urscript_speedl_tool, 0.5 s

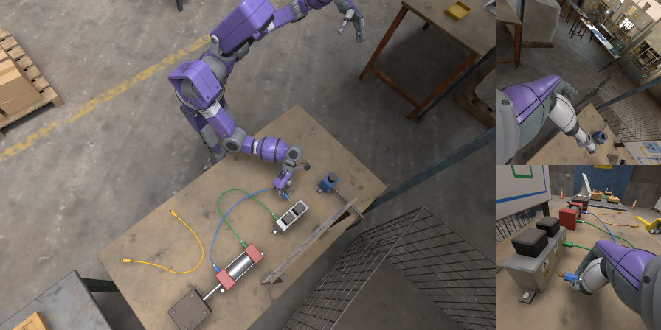R 267 1353 437, 27 89 -37, -81 0 -59, 4, tips 16 34 124, 16 59 125, 7 46 62, -10 43 55. L 499 890 1000, -8 45 -89, -94 -33 -8, 96, tips 15 12 123, 21 -106 124, 4 -106 125, -13 -107 122. Base. Camera 1404, 6 92 40, 100 -6 0

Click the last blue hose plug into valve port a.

speedl(in_tool([0.026, -0.004, 0.012, -0.01, 0.00, 0.02]), a=5) # right
rq_move(255) # right
set_thumb([0.000, 0.000, 0.000]) # right
set_index([0.000, 0.000, 0.000]) # right
set_middle([0.000, 0.000, 0.000]) # right
set_ring([0.000, 0.000, 0.000]) # right
speedl(in_tool([0.000, 0.000, 0.000, 0.00, 0.00, 0.00]), a=5) # left
rq_move(0) # left
set_thumb([0.000, 0.000, 0.000]) # left
set_index([0.000, 0.000, 0.000]) # left
set_middle([0.000, 0.000, 0.000]) # left
set_ring([0.000, 0.000, 0.000]) # left
set_base([0.000, 0.000, 0.000])
